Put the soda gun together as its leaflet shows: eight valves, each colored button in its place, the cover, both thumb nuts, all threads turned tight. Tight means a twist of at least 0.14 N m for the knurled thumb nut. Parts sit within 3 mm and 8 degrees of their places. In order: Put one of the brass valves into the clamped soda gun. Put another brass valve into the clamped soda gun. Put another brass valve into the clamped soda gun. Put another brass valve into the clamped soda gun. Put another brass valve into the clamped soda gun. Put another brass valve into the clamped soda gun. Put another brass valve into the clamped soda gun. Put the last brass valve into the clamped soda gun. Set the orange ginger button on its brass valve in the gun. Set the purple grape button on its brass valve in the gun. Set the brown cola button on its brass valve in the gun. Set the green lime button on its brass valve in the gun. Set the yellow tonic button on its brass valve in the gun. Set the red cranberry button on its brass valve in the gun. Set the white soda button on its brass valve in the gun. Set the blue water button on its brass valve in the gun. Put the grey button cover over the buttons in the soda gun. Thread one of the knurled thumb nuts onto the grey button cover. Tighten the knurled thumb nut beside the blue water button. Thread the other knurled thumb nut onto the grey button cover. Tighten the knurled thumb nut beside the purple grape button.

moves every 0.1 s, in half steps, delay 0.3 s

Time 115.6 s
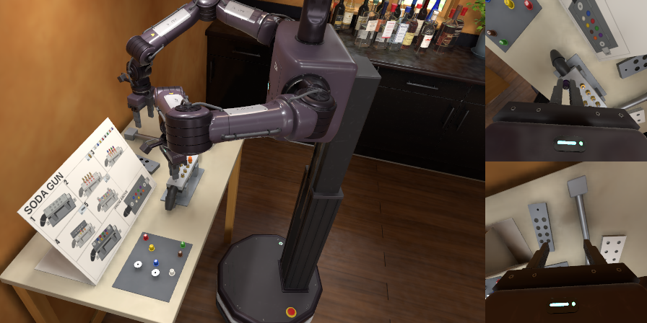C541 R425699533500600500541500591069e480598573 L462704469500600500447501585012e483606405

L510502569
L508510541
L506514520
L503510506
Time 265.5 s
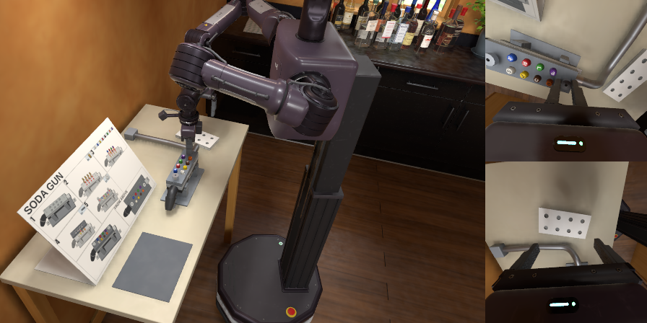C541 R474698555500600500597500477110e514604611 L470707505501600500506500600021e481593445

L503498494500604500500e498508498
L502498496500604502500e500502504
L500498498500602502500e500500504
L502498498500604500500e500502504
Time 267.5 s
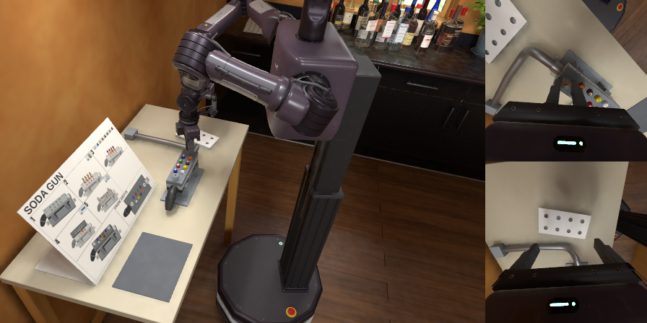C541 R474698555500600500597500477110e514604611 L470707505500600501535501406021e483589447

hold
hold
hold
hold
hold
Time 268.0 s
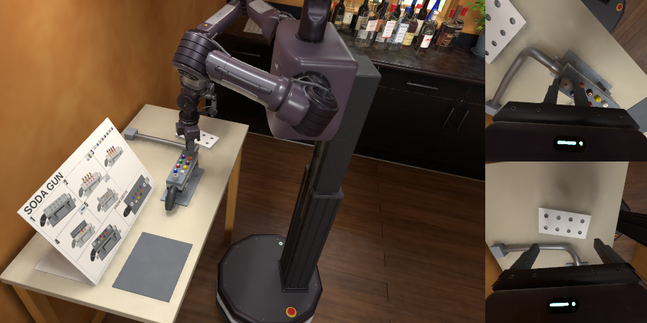C541 R474698555500600500597500477110e514604611 L470707504500600501535500406031e483589447

hold
hold
L502480498
L502456498500500500540
L497436492500500500540
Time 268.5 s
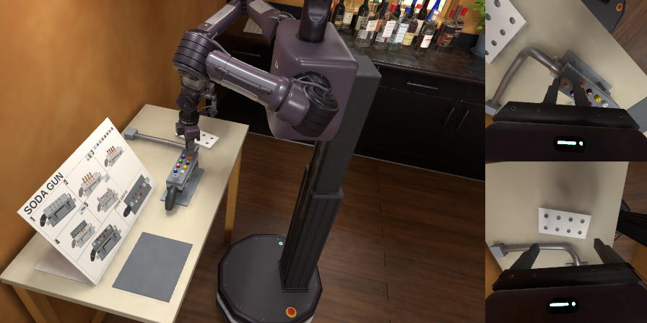C541 R474698555500600500597500477110e514604611 L470707504500600500535500406028e483589447

L489426487500500500540
L472434474500500500540
L456452462500500500540
L448470458500500500540
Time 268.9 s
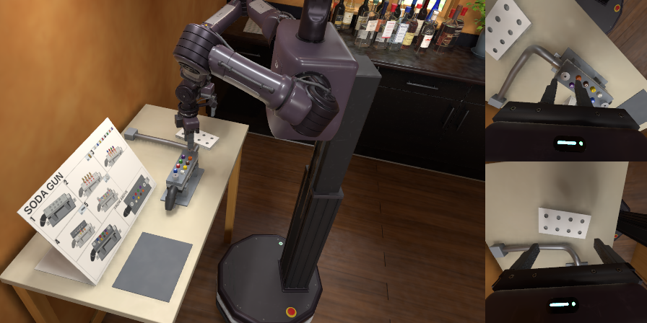C541 R474698555500600500597500477110e514604611 L469697503500600500535500406041e484583445

L448480458500500500540
L461488467500500500540
L478494478
L491496489
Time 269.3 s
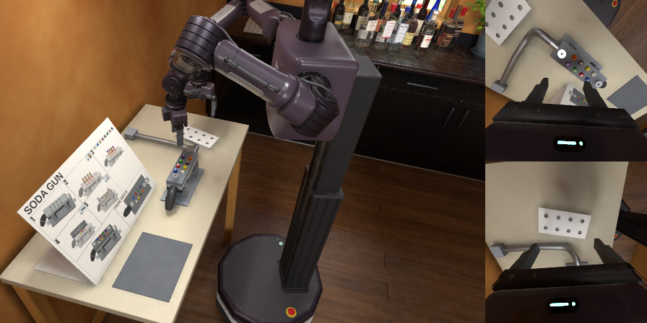C541 R473698555500600500597500477110e514604611 L458687495500600501535501406084e486575436

hold
hold
hold
hold
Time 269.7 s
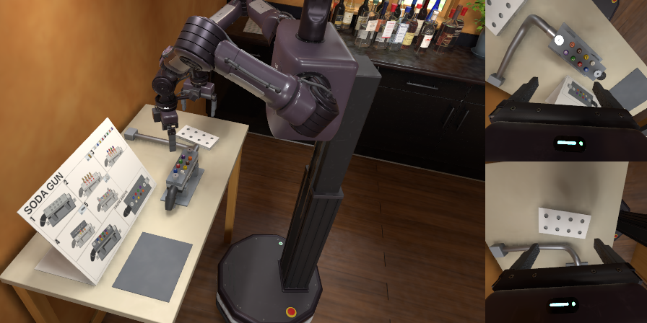C541 R474698555500600500597500477110e514604611 L454686492500600501535501406109e486575435

hold
hold
hold
hold
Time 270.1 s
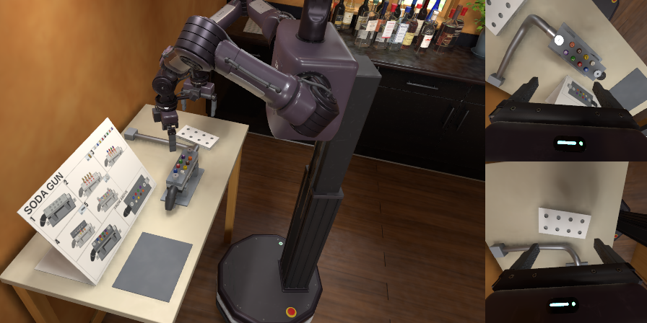C541 R474698555500600500597500477110e514604611 L454686492500600501535501406109e486575435

hold
hold
hold
hold
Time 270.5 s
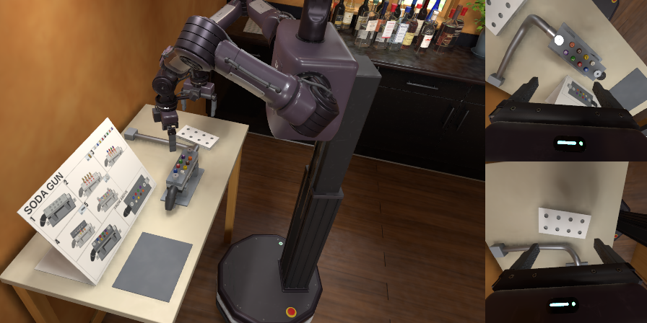C541 R474698555500600500597500477110e514604611 L454686492500600501535501406109e486575435

done
